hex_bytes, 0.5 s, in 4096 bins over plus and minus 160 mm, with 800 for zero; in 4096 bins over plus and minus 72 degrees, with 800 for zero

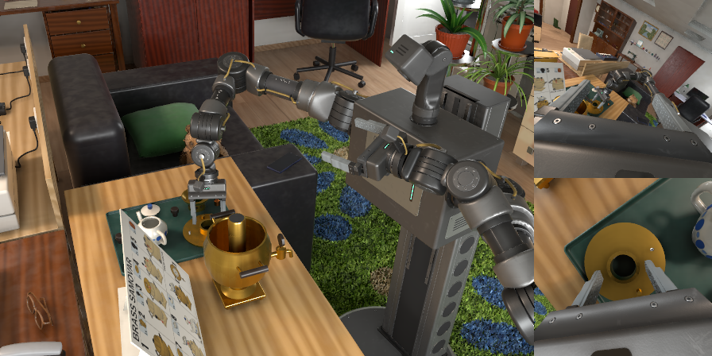R -165 1043 1315, 2 96 -29, -100 0 -6, 75. L 171 591 1019, -73 7 68, 64 -28 71, 110. Base. Camera 1094, 1 56 83, 100 -1 0

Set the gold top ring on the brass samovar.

80380789E7FD7FA7F8529800800800800800800000800800800
